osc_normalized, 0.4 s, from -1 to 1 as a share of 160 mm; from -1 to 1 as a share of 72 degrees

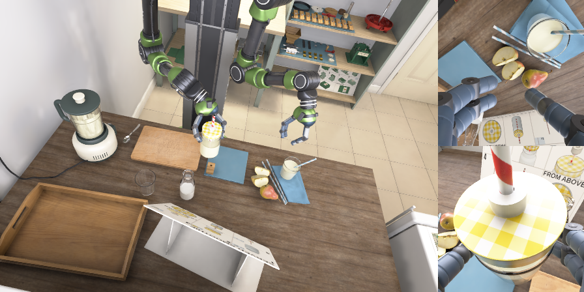R 440 107 222, 74 34 -58, 42 -91 0, 70, tips 0 -41 145, 12 45 147, -12 45 147. L 360 418 217, 26 -22 -94, 64 77 0, 30, tips 0 24 145, 12 -23 146, -12 -23 147. Base. Camera 1116 144 1010, -63 0 -78, -15 98 12

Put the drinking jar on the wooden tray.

[0.000, 0.003, 0.003, -0.004, 0.003, 0.000, 0.13, 0.000, 0.000, 0.000, 0.000, 0.000, 0.000, 0.000, 0.000, 0.000, 0.000, 0.000, 0.000, 0.000, 0.000, 0.000, 0.52, 0.000, 0.000, 0.000, 0.000, 0.000, 0.000, 0.000, 0.000, 0.000, 0.225, 0.309, 0.000]
